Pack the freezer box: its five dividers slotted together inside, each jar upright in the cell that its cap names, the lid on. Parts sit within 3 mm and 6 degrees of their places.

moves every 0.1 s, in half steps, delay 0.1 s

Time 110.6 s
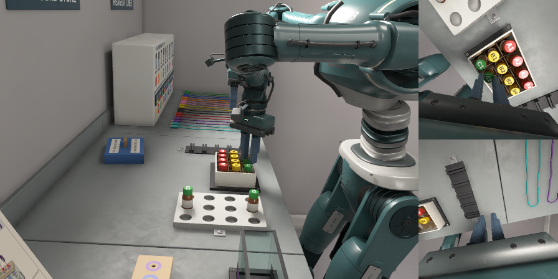C519 R522575552500600500502500600014e564504613 L530594482500600499429501570019e518513413

hold
hold
hold
L500500500500500500510
hold
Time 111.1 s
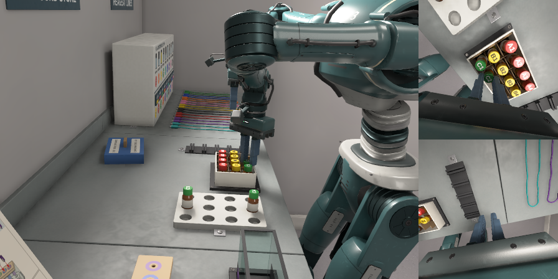C519 R522575552500600500502500600014e564504613 L530595482500600499429500570021e518512414

hold
hold
L500490500
L499470498
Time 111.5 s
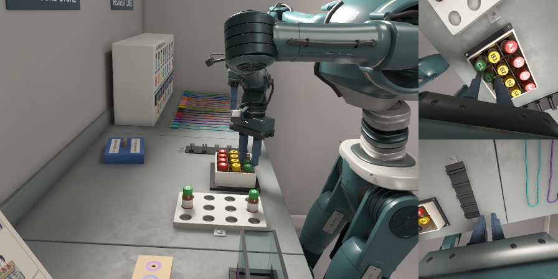C519 R522575552500600500502500600014e564504613 L530595482500600499429500570029e518512414

L485462482500500500504
L461470455
L443484430
L435494420
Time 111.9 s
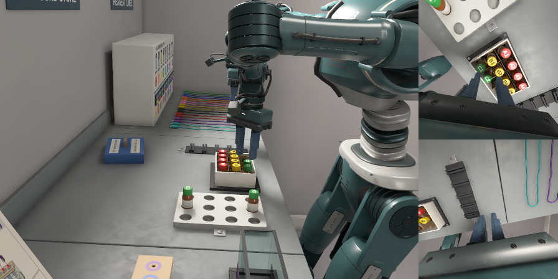C519 R522575552500600500502500600014e564504613 L524588475500600499429500570033e521508403

L434498416
L434498416
L433500419
L432500417
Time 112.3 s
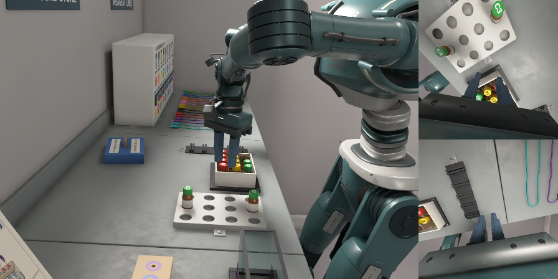C519 R522575552500600500502500600014e564504613 L509587457500600500429500570033e528507387

L435500420
L440500427e524494467
L455504442
L471508464
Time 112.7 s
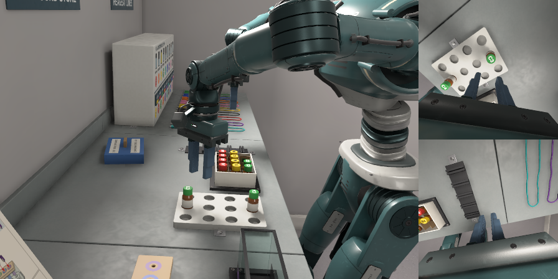C519 R522575552500600500502500600014e564505613 L496587440500600500429500570033e533507380

L485508482
hold
hold
L500500500
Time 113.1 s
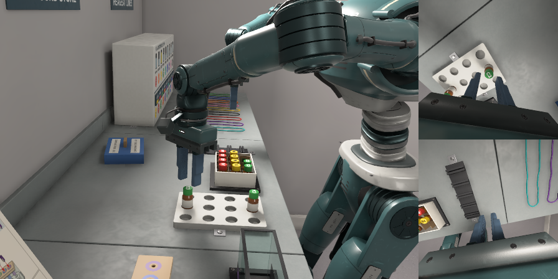C519 R522575552500600500502500600014e564505613 L493589437500600499429500570033e534507380

hold
hold
L501514502500502500500
L501526504
L501528504502502499500
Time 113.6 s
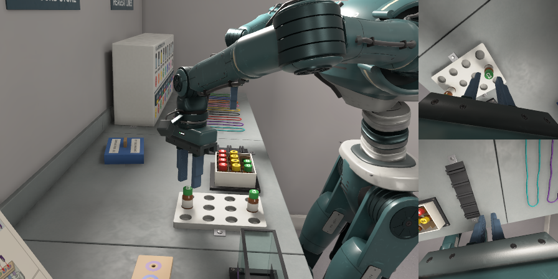C519 R522575552500600500502500600014e564505613 L493591437500600499430500571033e533509380

L501522502
L500512500
hold
hold
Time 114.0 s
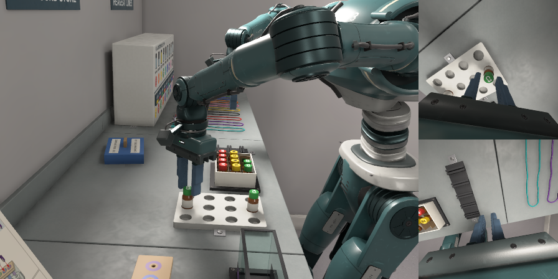C519 R522575552500600500502500600014e564505613 L493594437500600500430500571033e533510380

L500500500500500500466
hold
hold
hold
hold
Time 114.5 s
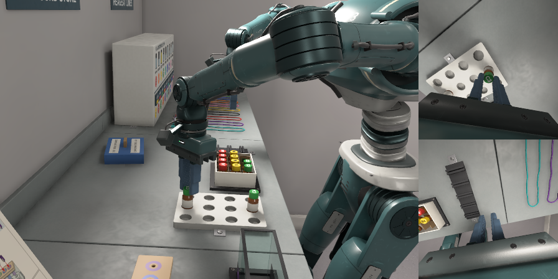C519 R522575552500600500502500600014e564505613 L493594437500600500430500571020e533510380

hold
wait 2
L500478500
L501454502
L503428507
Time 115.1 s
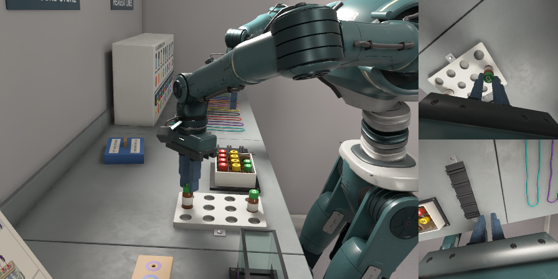C519 R522575552500600500502500600014e564505613 L493591437500600500430500571019e533510380

L510416515
L532442544e494464513
L553476576
L560496591
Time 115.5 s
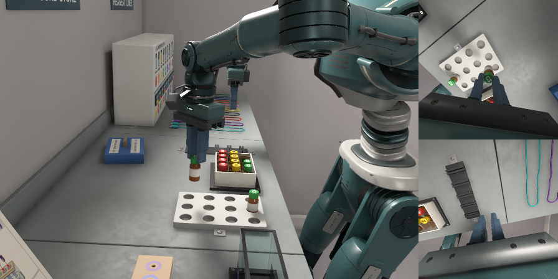C519 R522575552500600500502500600014e564505613 L498577444500600500430500571019e534502380

L563502592500498500500
L565504591
L563504592
L563504592
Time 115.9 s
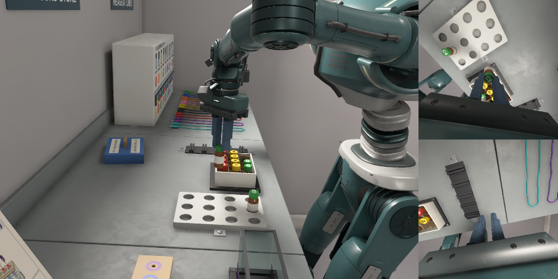C519 R522575552500600500502500600014e564504613 L513578467500600500429500571019e524501396

L562502590e469498582
L558502585e475494586
L553502576e481500580
L538502556
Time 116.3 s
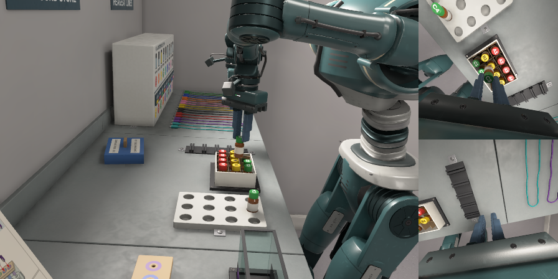C519 R522575552500600500502500600014e564504613 L526578486500600500429500571019e518501415

L524502534
L510500515
hold
hold
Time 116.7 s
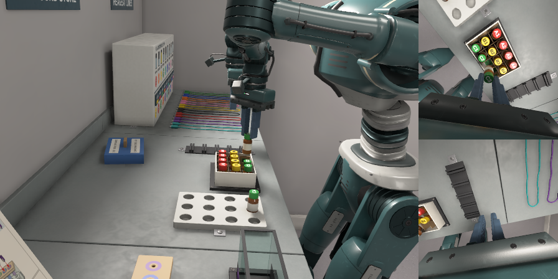C519 R522575552500600500502500600014e564504613 L530579490500600500429500571019e518502419

hold
hold
L499514498
L499530498
L500542500
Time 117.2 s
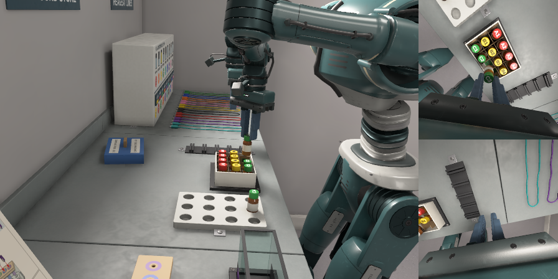C519 R522575552500600500502500600014e564504613 L529582490500600500429500571019e517503420

L500548500
L500546500
L502542499
L500532500
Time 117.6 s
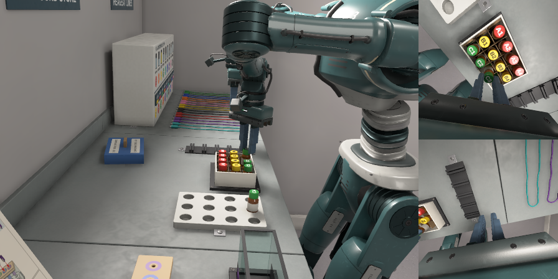C519 R522575552500600500502500600014e564504613 L529591490500600500429500571019e517508421

L500522500
L500512500
hold
hold
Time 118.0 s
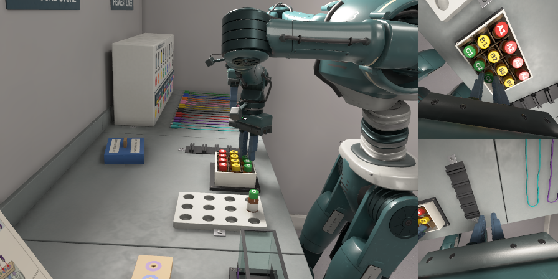C519 R522575552500600500502500600014e564504613 L529595490500600500429500571019e517511422

L500500500500500500510
hold
hold
hold
L500498500
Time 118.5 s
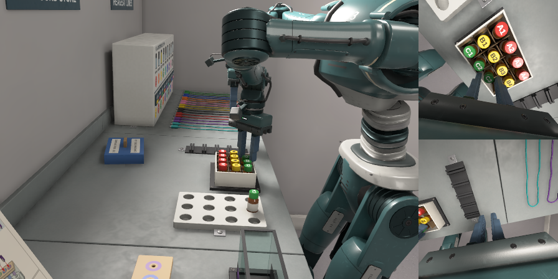C519 R522575552500600500502500600014e564504613 L529595490500600500429500571029e517511422

L500482500
L500466494500500500504
L499466464
L500474432
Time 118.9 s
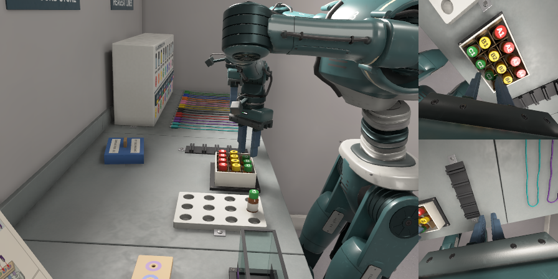C519 R522575552500600500502500600014e564504613 L529590489500600500429500571033e517509420

L500486410e520478413
L499496402e528480406
L499500402
L500500399
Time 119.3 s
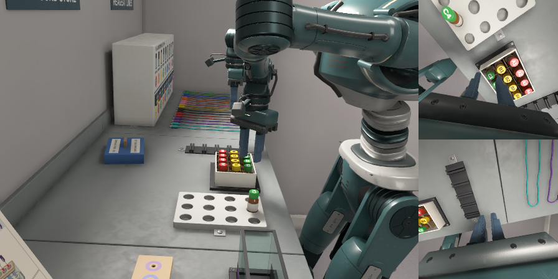C519 R522575552500600500502500600014e564504613 L529587466500600500429499571033e523504397

L500500399
L499500402
L500500410
L498502422e561496434
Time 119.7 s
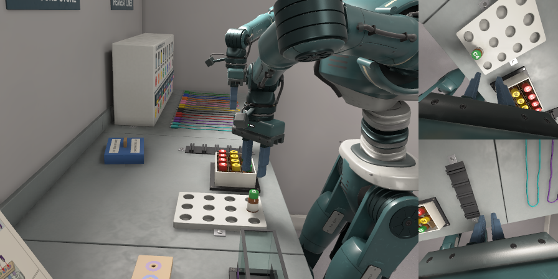C519 R522575552500600500502500600014e564504613 L529587447500600500429499571033e533503380

L499506447e542500458
L499510470e522502479
L499508487
hold
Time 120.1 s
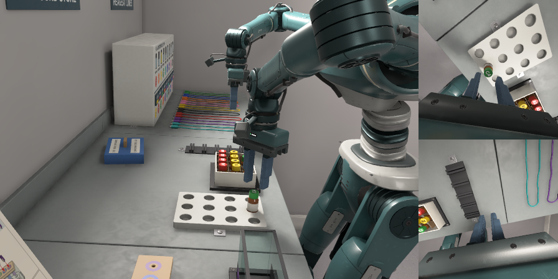C519 R522575552500600500502500600014e564504613 L529589437500600500429500571033e543504370

hold
hold
hold
L500512500
L502526499
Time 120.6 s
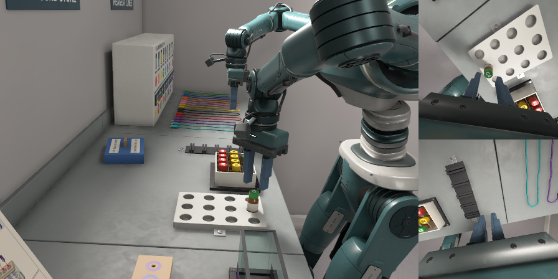C519 R522575552500600500502500600014e564504613 L529590437500600500429500571033e543504370

L502526499
L500520500
L500510500502500499500
L500504500
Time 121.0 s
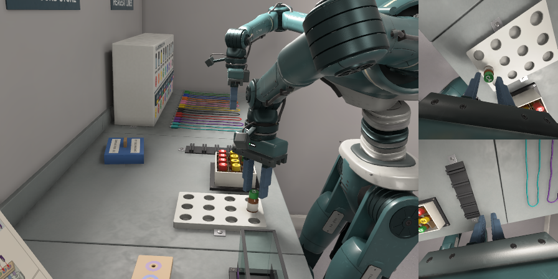C519 R522575552500600500502500600014e564504613 L529594437500600500429500571033e542506370

hold
L501500502500500500466
hold
hold
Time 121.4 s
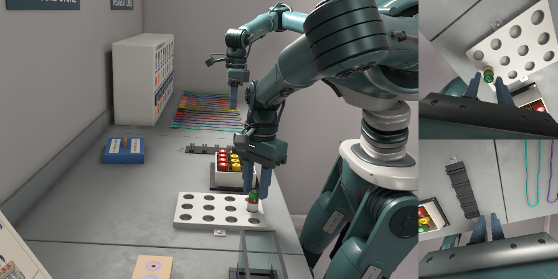C519 R522575552500600500502500600014e564504613 L529594437500600501429500571024e542507370

hold
hold
hold
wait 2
L499480498
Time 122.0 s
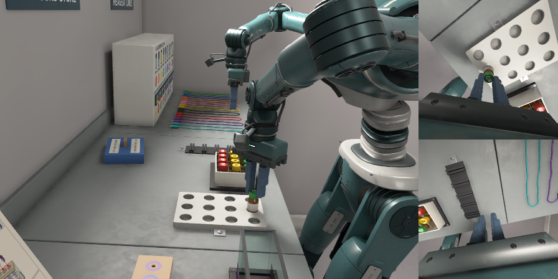C519 R522575552500600500502500600014e564504613 L529594437500600501429500571019e542507370

L500456500
L500430504
L499418515e505456507
L500440549
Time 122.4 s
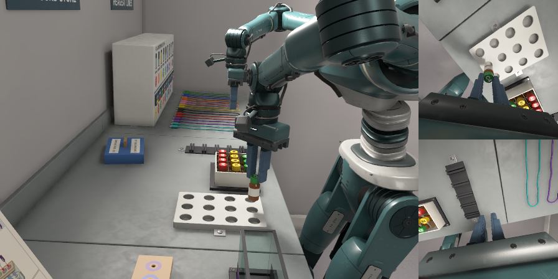C519 R522575552500600500502500600014e564504613 L529583438500600501429499571019e544503369

L499472586497500499500
L499494605
L501502609e426494603
L500504607e439496604
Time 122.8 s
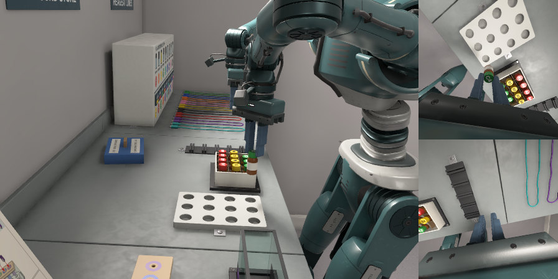C519 R522575552500600500502500600014e564504613 L529577456501600499429501571019e532497383

L500504607
L501504609
L500504607
L501504598501500502500
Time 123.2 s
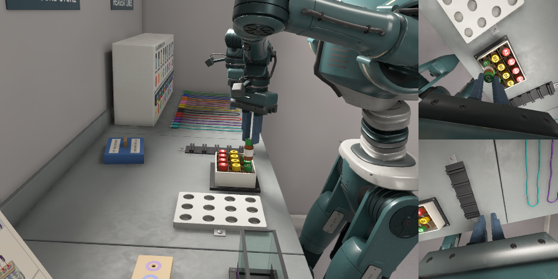C519 R522575552500600500502500600014e564504613 L529578483501600499429501571019e519498413

L499504588
L501502564
L499500537
L499500515
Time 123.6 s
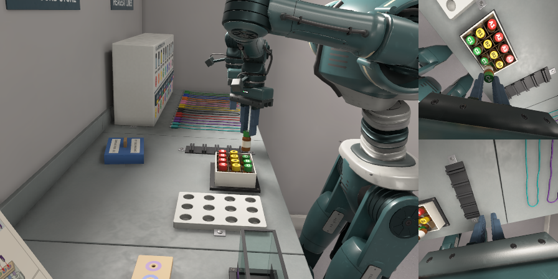C519 R522575552500600500502500600014e564504613 L529579497500600499429501571019e517500427

hold
L500500500
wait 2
L500514500
L500530500502500499500e499510503
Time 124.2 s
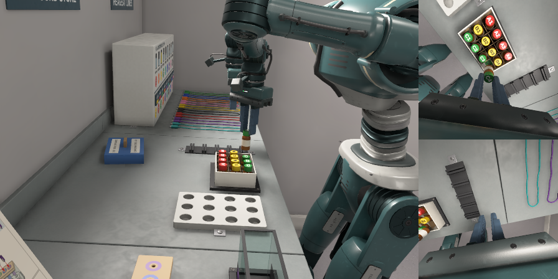C519 R522575552500600500502500600014e564504613 L529579498500600500429500571019e517501428

L501542502
L501546502
L502546499
L502542499
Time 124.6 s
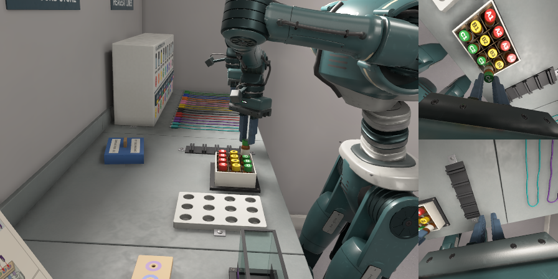C519 R522575552500600500502500600014e564505613 L530587498500600500429500571019e517504429

L500532500
L500522500
L500512500
hold
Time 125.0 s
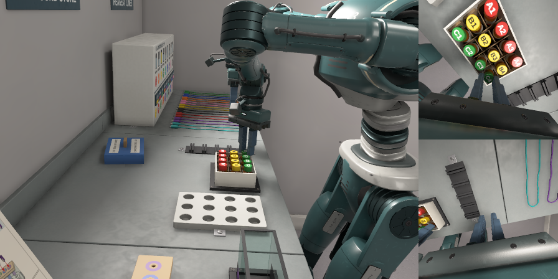C519 R522575552500600500502500600014e564505613 L530594498500600500429500571019e517509431

hold
L500500500
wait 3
L500500500500500500510
hold
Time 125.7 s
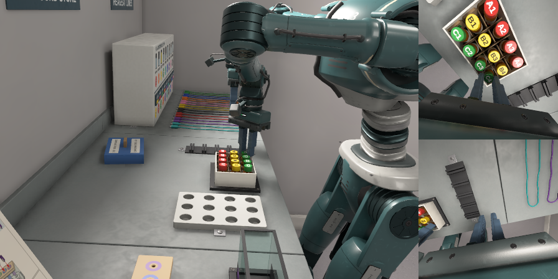C519 R522575552500600500502500600014e564505613 L530595498500600500429500571020e517509431

hold
hold
L500492500
L500476500
L499462485
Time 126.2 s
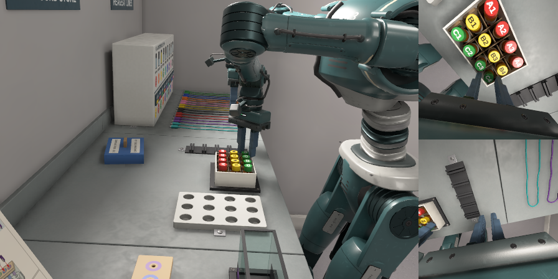C519 R522575552500600500502500600014e564505613 L530593498500600500429500571029e517508430

L500462449
L501468418
L500478404
L500484397
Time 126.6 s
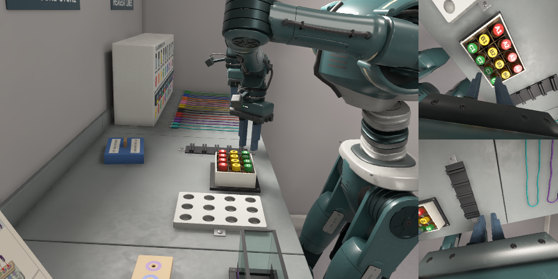C519 R522575552500600500502500600014e564505613 L530586486500600501429499571029e519502414

L501484395
L501484395e543478394
L501486395e553480397
L501486395e565488394
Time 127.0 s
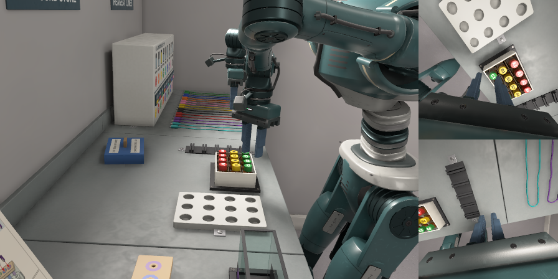C519 R522575552500600500502500600014e564505613 L530582463500600501429499571029e528498390

L501484395e576494396
L501484395e587498403
L501484395
L500486399
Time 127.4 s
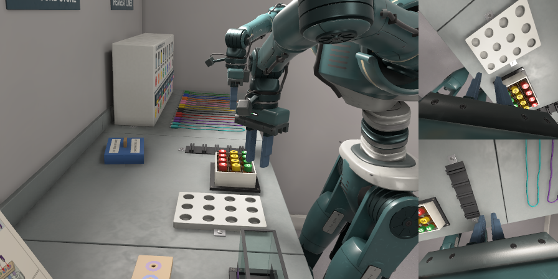C519 R522575552500600500502500600014e564505613 L530579442500600501429499571029e542497373

L499488408e600536430
L500490421
L500492442
L499494468
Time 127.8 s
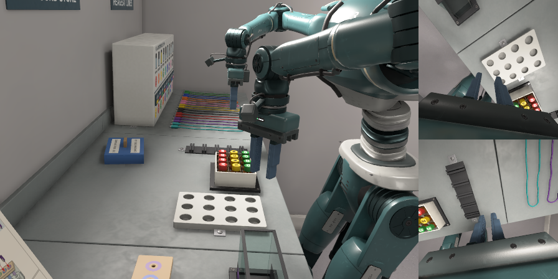C519 R522575552500600500502500600014e564504613 L530576420500600501429499571029e566504356

L499498487
hold
hold
hold
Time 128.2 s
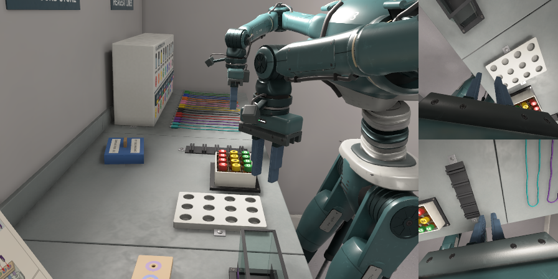C519 R522575552500600500502500600014e564504613 L530576418500600500429500571029e568505355

B502500509
B506499525
B510499542
B512498551
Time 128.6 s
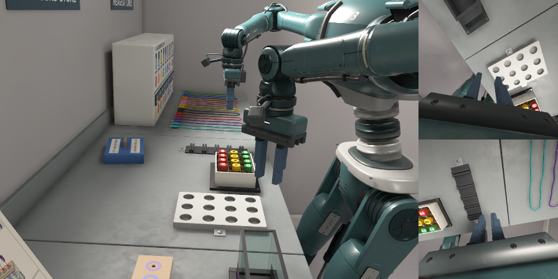C519 R517575548500600500497500600014e558504611 L532576414500600500426500567029e571505354

B511498550
B509499539
B505500521
hold
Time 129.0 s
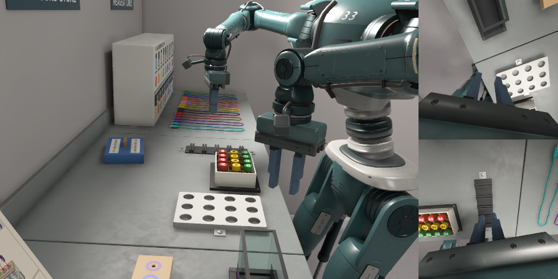C519 R505575536500600500483500599014e534504603 L537576405500600500417500556029e587505350

hold
hold
hold
hold
